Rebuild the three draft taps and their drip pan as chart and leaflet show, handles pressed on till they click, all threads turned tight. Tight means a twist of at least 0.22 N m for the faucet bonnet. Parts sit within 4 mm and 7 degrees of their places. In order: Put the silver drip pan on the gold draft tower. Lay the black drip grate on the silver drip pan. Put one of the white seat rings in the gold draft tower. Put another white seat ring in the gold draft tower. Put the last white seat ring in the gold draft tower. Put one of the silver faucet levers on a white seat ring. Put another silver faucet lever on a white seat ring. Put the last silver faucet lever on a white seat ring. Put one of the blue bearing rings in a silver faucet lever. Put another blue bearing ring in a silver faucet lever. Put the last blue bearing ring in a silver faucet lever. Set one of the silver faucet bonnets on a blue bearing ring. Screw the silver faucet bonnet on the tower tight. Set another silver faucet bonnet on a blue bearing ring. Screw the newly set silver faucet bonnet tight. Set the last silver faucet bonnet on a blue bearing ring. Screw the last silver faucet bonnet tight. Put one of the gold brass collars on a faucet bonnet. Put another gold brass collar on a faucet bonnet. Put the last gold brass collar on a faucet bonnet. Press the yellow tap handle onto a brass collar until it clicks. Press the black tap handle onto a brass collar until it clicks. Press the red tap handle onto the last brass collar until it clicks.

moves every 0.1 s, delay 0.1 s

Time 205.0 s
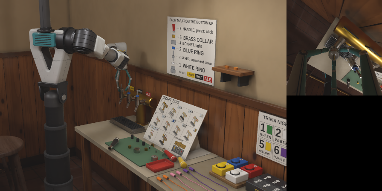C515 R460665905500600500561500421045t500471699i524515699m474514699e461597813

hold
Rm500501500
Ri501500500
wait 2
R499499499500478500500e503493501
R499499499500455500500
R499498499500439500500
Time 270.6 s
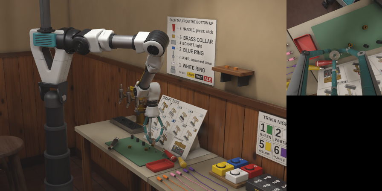C515 R508698752500600500525500597032t500479699i519513699m479512699e510558690

R488457556499478500500
R488457555499478500500m510494497
R488457555500479500500
R488457555500479500500
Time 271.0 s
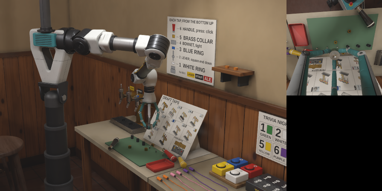C515 R505684771500600500499500600032t500479699i519512699m479512699e511563694

R488457555500478500500
R487457556500478500500e507531534
R488456555500478500500e507528540
R488456555500478500500
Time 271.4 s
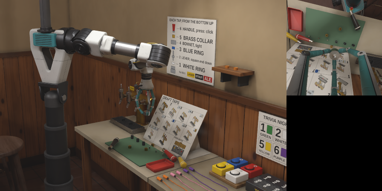C515 R501670790500600500473500596032t500479699i519512699m479512699e514575703

R488457555500479500500
R488457556500479500500
R488459557500478500500
R487463559500477500500
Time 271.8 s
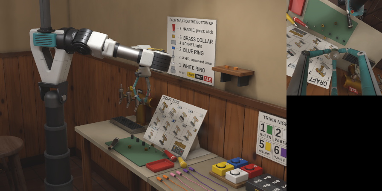C515 R498655810499600500449500586032t500479699i519512699m479512699e516584720

R486471562500477500500
R486480565500477499500
R485492566501477499500
R485501567501477499500
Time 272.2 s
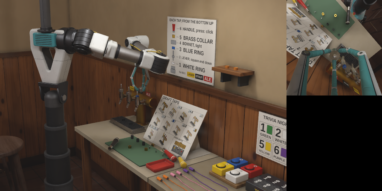C515 R494645831499600499428500569032t500479699i519512699m479512699e514590744

R485509566501478499500
R486511563501476499500
R490509544501466500500
R494504523501455500500e495492517
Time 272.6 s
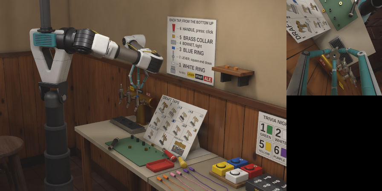C515 R490647854499600499412500547032t500479699i519513699m479512699e507593766

R498500506501447500500
R499499499501443500500i490495497m511495497
R499498498501442500500
R499498499501442500500
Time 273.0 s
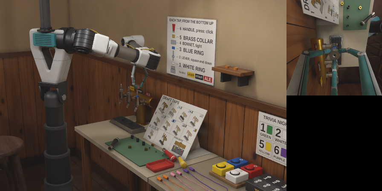C515 R488648860500600499400500491032t500480699i519513699m479512699e506590771

R498498499501442500500
R498498499501442500500
R498499499500442500500
R498499500500442500500
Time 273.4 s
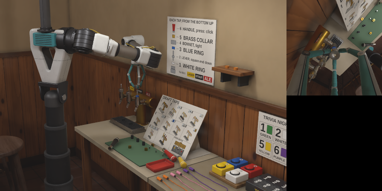C515 R489648860500600500429500429032t500480699i519513699m479513699e507587771

R499498500500441500500
R499498500501444500500
R499498499500461500500
R498499499500480500500
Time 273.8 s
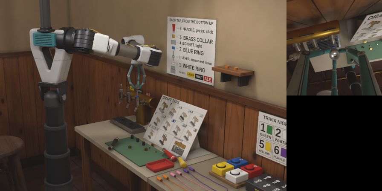C515 R489648860500600500490500400032t500480699i519513699m479513699e507585771

R498499499500493500500
hold
hold
hold
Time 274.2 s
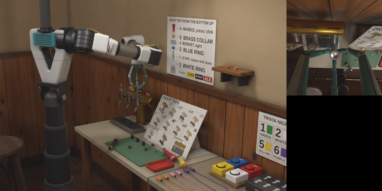C515 R488649860500600500508500400032t500480699i519513699m479513699e508585770

R498510502
R497522503
R497533503
R498535501
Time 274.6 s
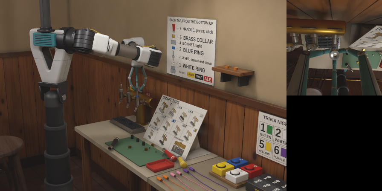C515 R488653860500600500508500400032t500480699i519513699m479513699e507586771

R498530500e498509498
R498523499e499507498
R498512500
hold
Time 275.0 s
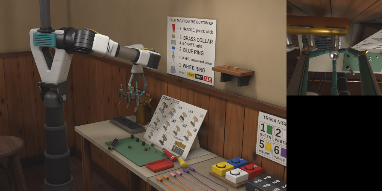C515 R488663861500600500508500400032t500480699i519513699m479513699e506590771

R499500499
hold
hold
R499500499500522500500t500511496i484493495m515491495
R499500499500545500500t500513496i482492494m517490494
